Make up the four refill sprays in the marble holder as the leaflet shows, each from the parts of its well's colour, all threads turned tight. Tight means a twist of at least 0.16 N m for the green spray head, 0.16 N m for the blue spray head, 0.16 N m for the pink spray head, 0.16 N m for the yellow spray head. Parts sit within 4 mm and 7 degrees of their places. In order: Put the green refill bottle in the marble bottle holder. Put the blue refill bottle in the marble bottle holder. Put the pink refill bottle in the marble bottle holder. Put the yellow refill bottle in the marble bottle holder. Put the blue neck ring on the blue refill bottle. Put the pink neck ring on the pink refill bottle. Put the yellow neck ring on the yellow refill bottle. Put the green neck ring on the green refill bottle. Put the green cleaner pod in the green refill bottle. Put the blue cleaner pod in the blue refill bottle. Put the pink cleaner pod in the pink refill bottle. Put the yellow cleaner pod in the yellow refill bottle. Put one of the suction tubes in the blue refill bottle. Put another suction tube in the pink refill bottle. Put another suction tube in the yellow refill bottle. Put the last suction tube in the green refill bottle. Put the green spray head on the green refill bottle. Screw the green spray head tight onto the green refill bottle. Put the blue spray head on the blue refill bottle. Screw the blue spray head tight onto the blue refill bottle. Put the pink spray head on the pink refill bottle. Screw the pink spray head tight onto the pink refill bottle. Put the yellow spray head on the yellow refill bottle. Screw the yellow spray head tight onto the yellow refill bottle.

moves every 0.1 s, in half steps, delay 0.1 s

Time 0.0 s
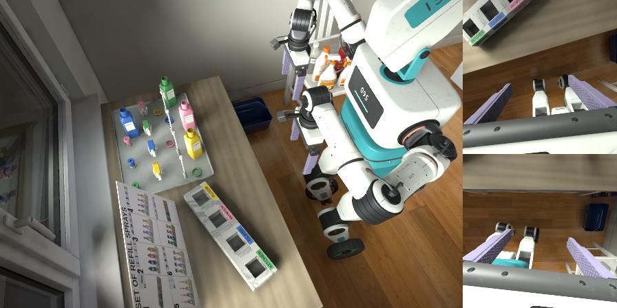C556 R555710464500600500482500598128e580637534 L557720392500600500482500598128e583664322

hold
B504500498
B515500495
B530500490
B543499485
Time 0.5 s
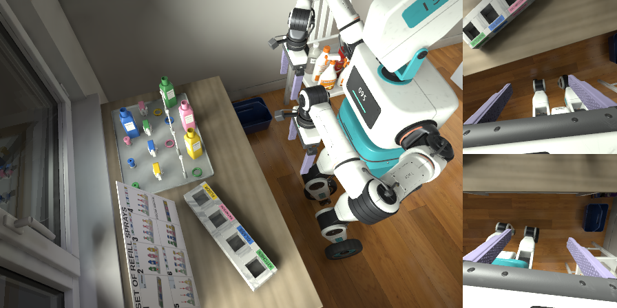C556 R550709464499600500483500599128e575637534 L551720393500600500483500599128e575663322

B552499481
B557499480
B558499479
B555499480
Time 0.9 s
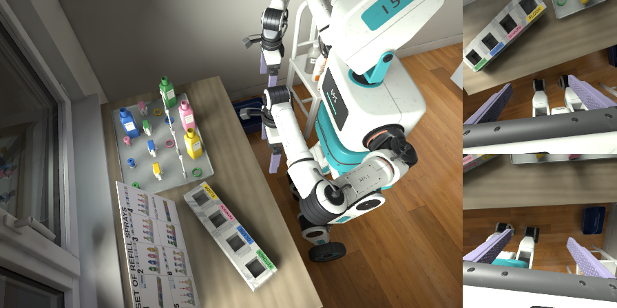C556 R530710465500600500488500599128e562637534 L527720394500600500488500599128e552663322

B548499483
B537500487
B523500492
B509500497
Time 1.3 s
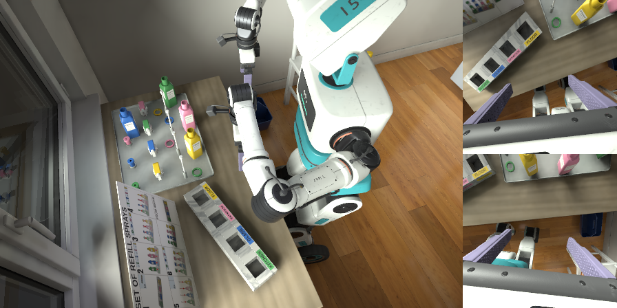C556 R511710468500600500493500600128e545637535 L505721396501600500493500600128e523664324

B500500507
B498500520
B499500533
B501500545
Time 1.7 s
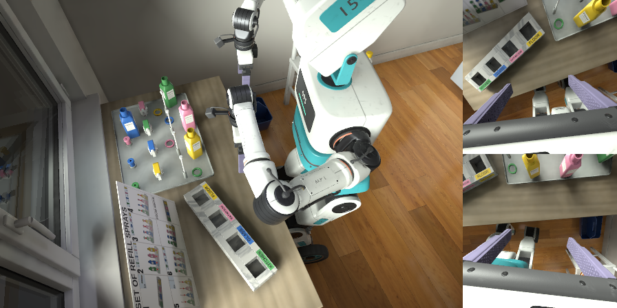C556 R510710463500600500488500599128e539637532 L508720392500600500488500599128e529663320

R499500498 L500500497 B501500556
B501500564
R500500497 B500500569
B500500572
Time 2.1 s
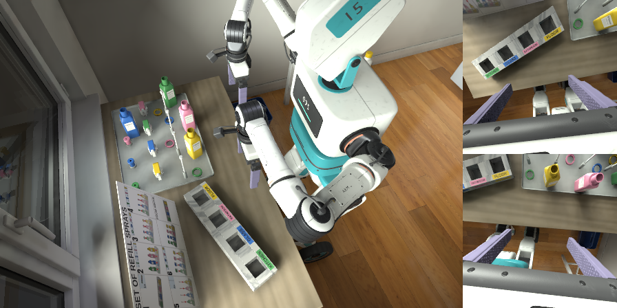C556 R504710449500600500472500596128e525637523 L514720378500600500472500596128e543664312

B500500573
B500500570
B500500564
B500500557
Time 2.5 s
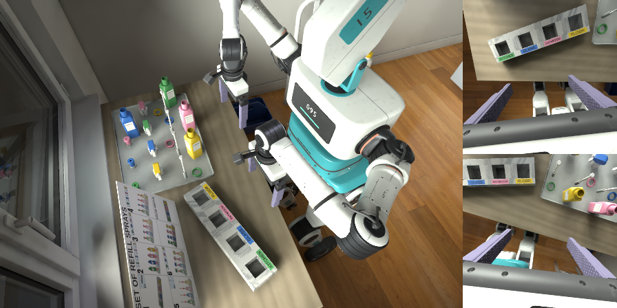C556 R501710426500600500450500586128e501637501 L528720360500600500450500586128e575664302

B500500547
B500500535
R500500503 L498500501 B500500522
hold
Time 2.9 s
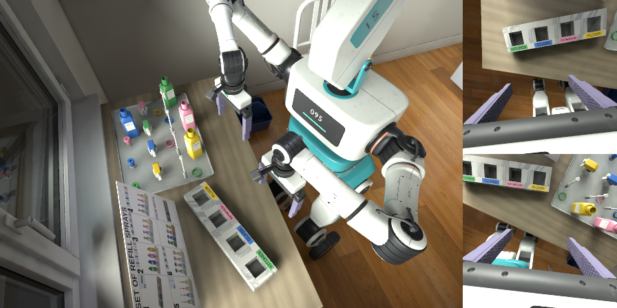C556 R502710416500600500441500580128e494637491 L535720353500600500441500580128e588664301

hold
L498500501
hold
hold
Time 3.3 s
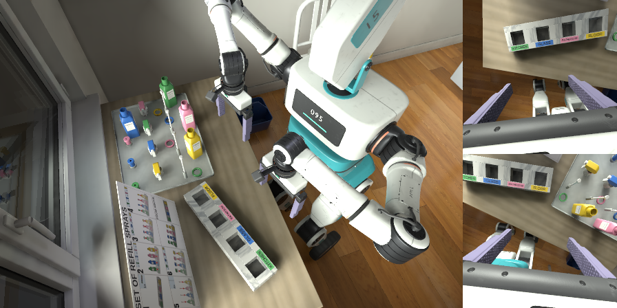C556 R502710416500600500440500580128e493637490 L535720353500600500440500580128e589664301

R478496505498508504460 L499502467
R454492510496516508460 L498504434
R430488516493524511460 L496506410
R415484523493530514500 L494506399
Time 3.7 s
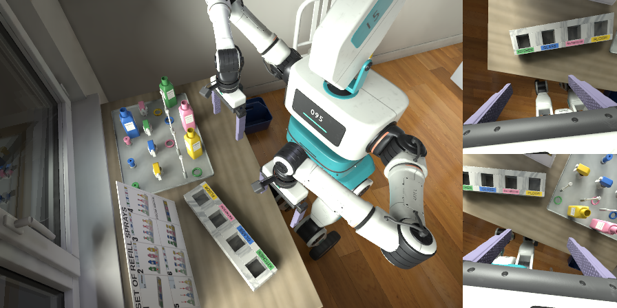C556 R495708417496600498447500585128e493638493 L535721343500600500440500580128e593665299

R412484531493532514460 L499508395
R411484537494532515473 L506508394
R412484544494532515500 L518508397e551510486
R413484551493532514500 L532508398
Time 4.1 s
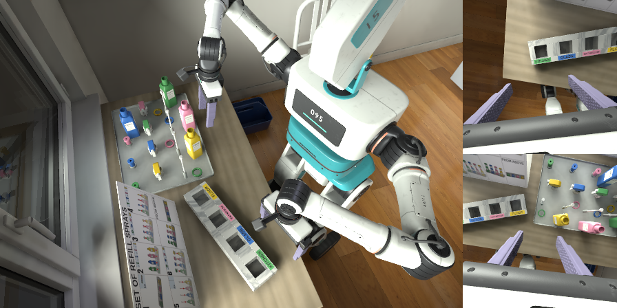C556 R473705426484599494472501596076e494644504 L536723317500600501440499580128e606671294

R415486557493532514500e503540541 L547508406
R419490562495532512500e503544539 L562510418
R422492569496534511500e505544537 L577510433
R425494575496534511500 L593510452
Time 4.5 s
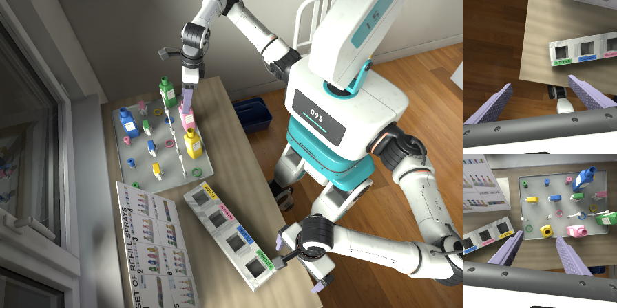C556 R457703438476597494493504600076e495652511 L547725300500600501440499580128e617673292

R429500580496532511500 L601508468
R432504585496532511500 L604508481
R438510588496532508500 L606510493
R445514590498532507500 L606508506
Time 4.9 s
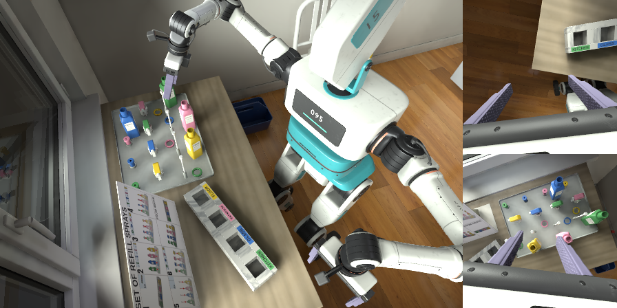C556 R442703456468595497517509598076e497663519 L569727294499600500440500580128e639678294

R449520592499530506500 L605506514
R452526592499530506500 L601508518
R457534593500530503500 L577518517
R463540593500530503500 L548526514
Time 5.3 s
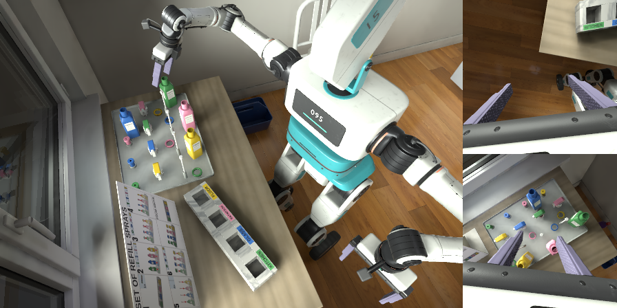C556 R432708476465594502538512592076e498678524 L591729296499600500440500580128e661683303

R467548592501528502500 L522520508
R470552590503526500500e511562504
R476558587506526501500
R482564585507526499500
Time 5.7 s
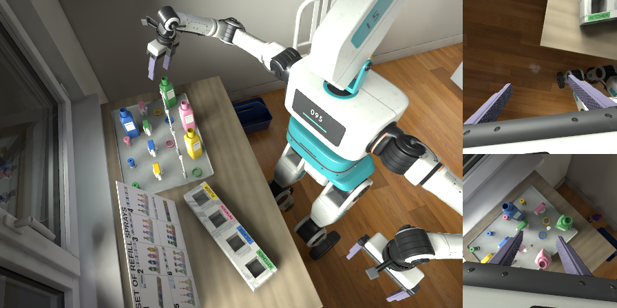C556 R425719496466594509556512582076e500694525 L596732298500600500440500580128e668685307

R484568581507524496500
R486572577510522497500
R489576571512518498500
R493574563512516495500
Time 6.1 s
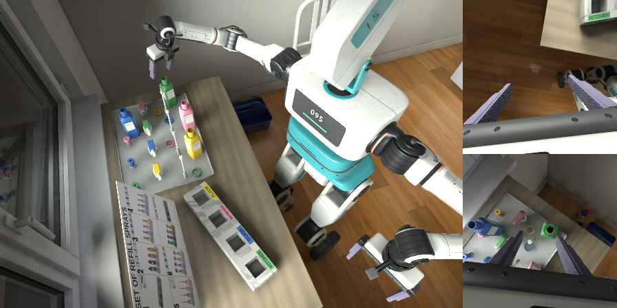C556 R422735513471594520570506571076e503704526 L596732298500600500440500580128e667685307

R494556546510512497500
R494536531509508498500
R497518515
hold
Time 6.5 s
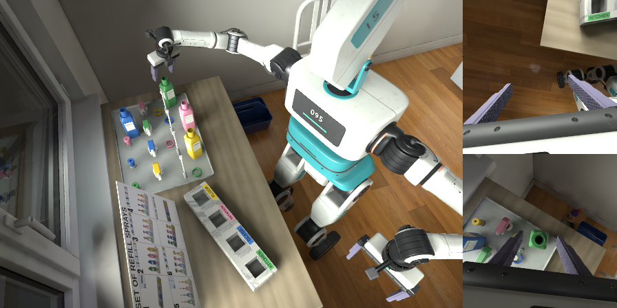C556 R421746522476593528575500566076e505706526 L596732298500600500440500580128e667685307

hold
hold
R500524500501504502500
R498550501501508502500
R498570501500506500500 L500500500
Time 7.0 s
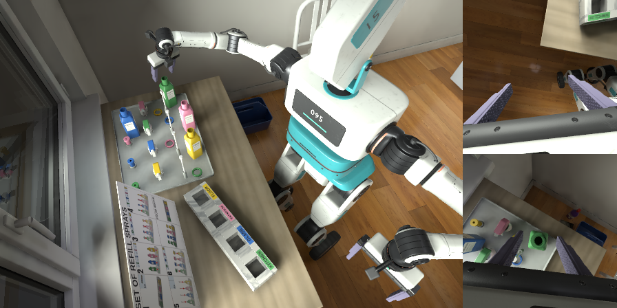C556 R421749522476593529577500564076e505708526 L596732298500600500440500580128e667685307

R497576500
R499574498
R500564500
R500546500
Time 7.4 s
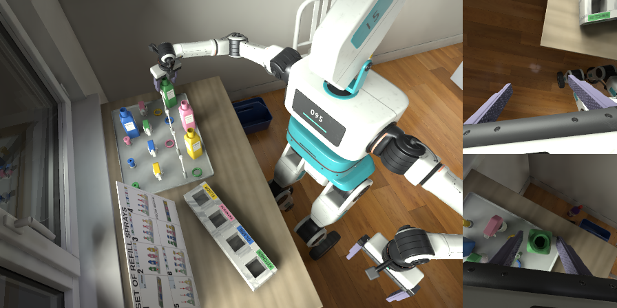C556 R420765522477593530578500563076e507712526 L596732298500600500440500580128e667685307

R500528500
R500512500
hold
R500500500
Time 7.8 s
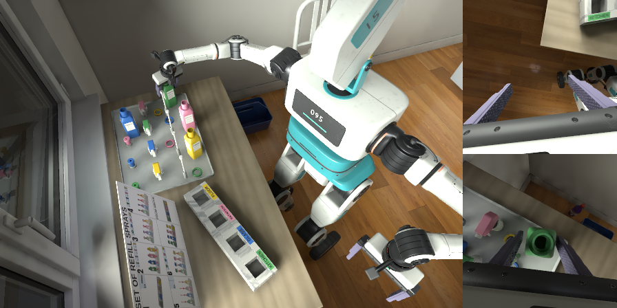C556 R420771522476593530578500563076e508713525 L596732298500600500440500580128e667685307

hold
R500500500500500500460
R500500500500500500460
R500500500500500500460
R500500500500500500460
R500500500500500500460
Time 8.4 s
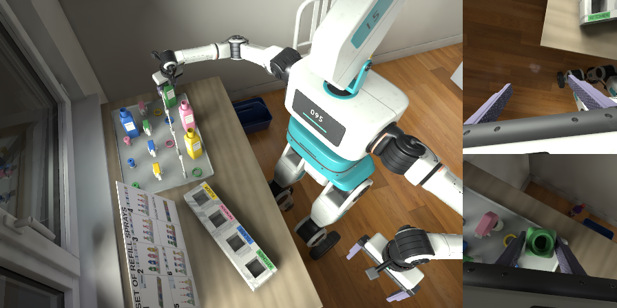C556 R420771522476593530578500563054e508714525 L596732298500600500440500580128e667685307

R500500500500500500490
R500494500500502500490
R501472502500516500490e491494495
R501448502500530500500e477482491
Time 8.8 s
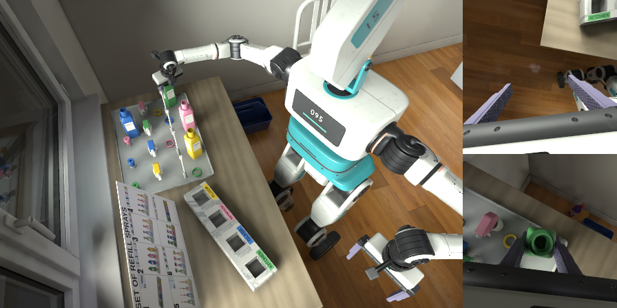C556 R420770522477593530579500561054e508713525 L596732298500600500440500580128e667685307

R503436500500542500500
R506436501500550500500
R507436502500554500500e460444486
R505436503500550500500e463448484
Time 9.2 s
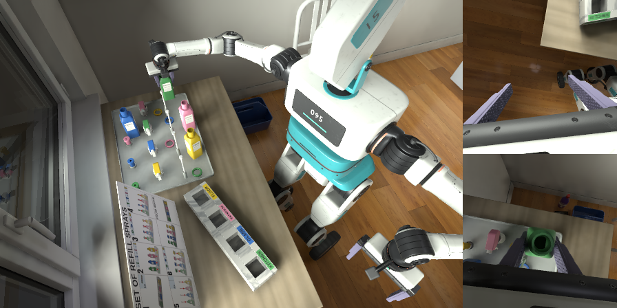C556 R421754523490592537597500526054e498703522 L596732298500600500440500580128e667685307

R505436503498546501500e464472475
R504438502498542501500
R503444497500532500500e469492469
R502454496500518500500e480476485
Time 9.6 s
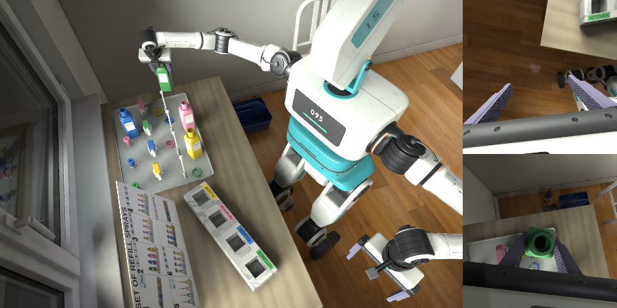C556 R422742523501593537600500497054e493700518 L596732298500600500440500580128e667685307

R500462497501508502500e492468499
R500466500501506502500e498466504
R500466500500504500500e494460502
R499466498499504498500e496460501
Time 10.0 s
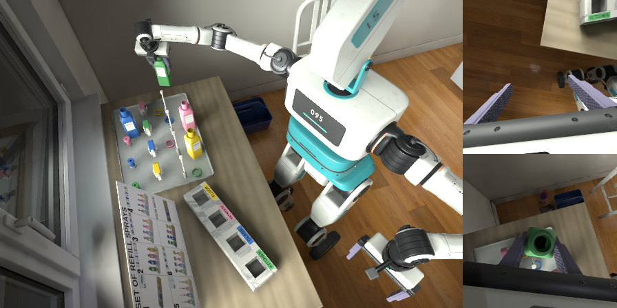C556 R423734523503592538599501490054e490694516 L596732298500600500440500580128e667685307

R500468497498506501500e497464500 Le500502500
R502470493498506501500e499466498 Le500504500
R503474487500506500500e497468497 Le500504500
R503476485500506500500e496468495 Le500504500
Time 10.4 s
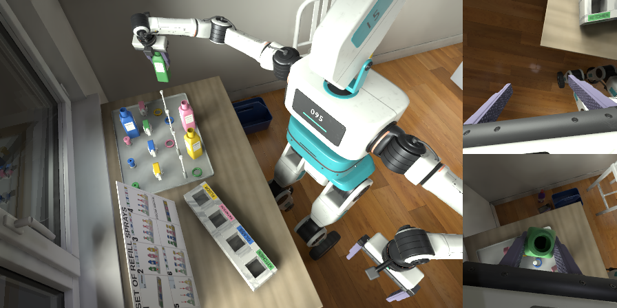C556 R423727522505593537599501485054e489686516 L596732298500600500440500580128e667685307

R504476483500506500500e496468493 Le500504500
R503476485500506500500e498468491
R504476486500506500500e497468490 Le504498502
R503474485500508500500e498468488 Le501494502
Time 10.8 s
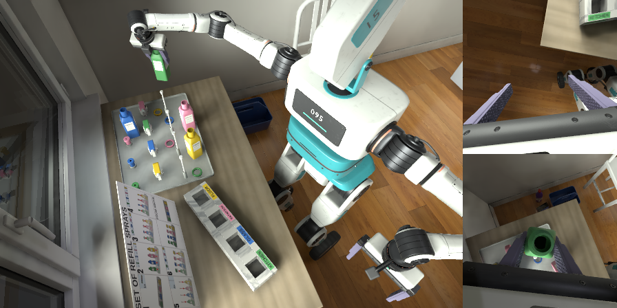C556 R424722518507593537598501481054e489679515 L596732298500600500440500580128e667686307

R509476454500516500500e491458479
R516482419500526500500e482454466
R518490399502530499500e477458454
R519502394499530498500e475470451
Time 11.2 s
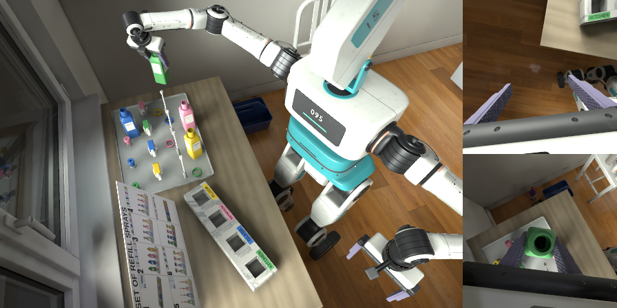C556 R426717502513592536593501464054e485668508 L596732298500600500440500580128e667685307

R520510393499532498500e476480449
R521510394497532500500e478484451
R523510393498530501500e479482450
R524510392498530501500
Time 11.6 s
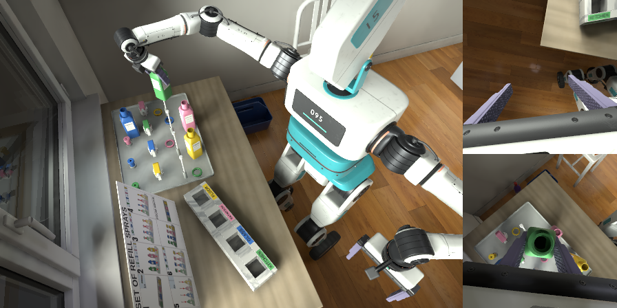C556 R431719479521593531582501443054e481664497 L596732298500600500440500580128e667686307

R526510393499530498500
R526510393499532498500
R529512393497532500500
R533510395498530501500
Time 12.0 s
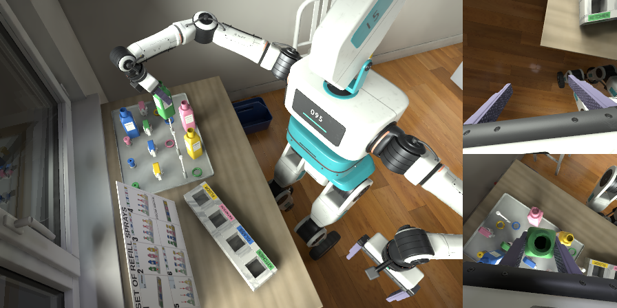C556 R436721458527592526568501427054e477663487 L596732298500600500440500580128e667685307

R535510395498530501500e492494452
R535510395497532500500e493492451
R537508397499532498500
R540510397499532498500
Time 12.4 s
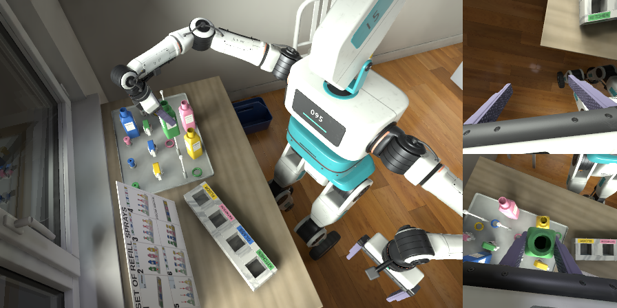C556 R443723435532593519549500413054e475662477 L596732298500600500440500580128e667686307

R542510397498532501500
R544510399498532501500
R546508402500532500500
R548508401499532498500
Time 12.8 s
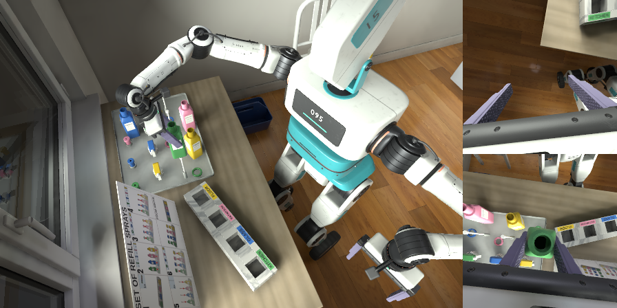C556 R453726412536593511526501404054e474662466 L596732298500600500440500580128e667686307

R549510402497532500500
R550510404498532501500
R554508406500532500500
R554508406500532500500
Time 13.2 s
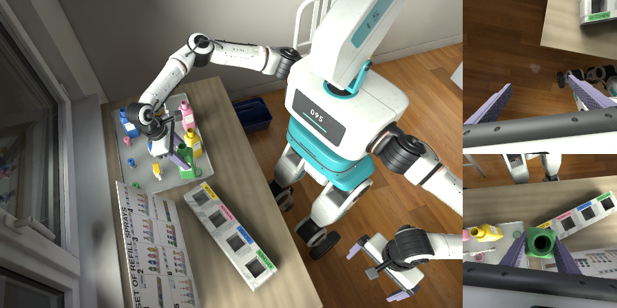C556 R463728391537593501502501400054e475662457 L596732298500600500440500580128e667686307

R556508407497532500500
R558510407497532500500
R561510411500532500500
R561510411500532500500
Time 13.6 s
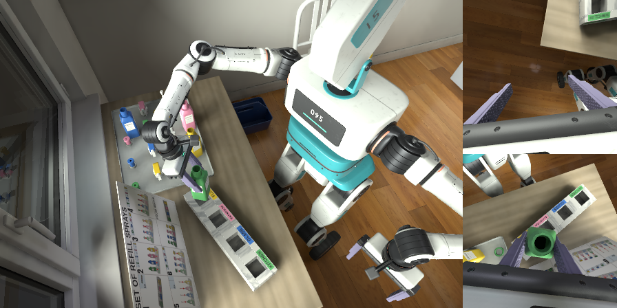C556 R476730370536593492478500402054e476662447 L596732298500600500440500580128e667686307

R562508412497532500500
R565508415497530500500
R568508415498530501500e528486449
R569508417500532500500e532484445
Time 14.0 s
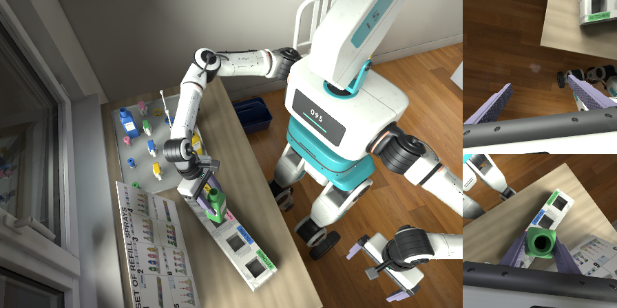C556 R492732348533593483453500412054e482661434 L596732298500600500440500580128e667686307

R569508420500532500500
R569508420497530500500
R569510420497530500500
R568514423500530500500
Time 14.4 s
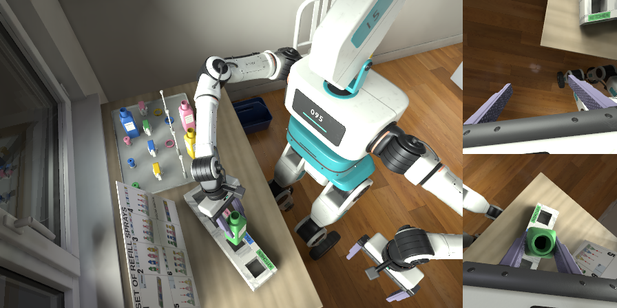C556 R506734332529593476436500423054e488659424 L596732298500600500440500580128e667685307

R562530431500526500500
R554548440498522501500
R538566455498518501500
R522578474498512501500
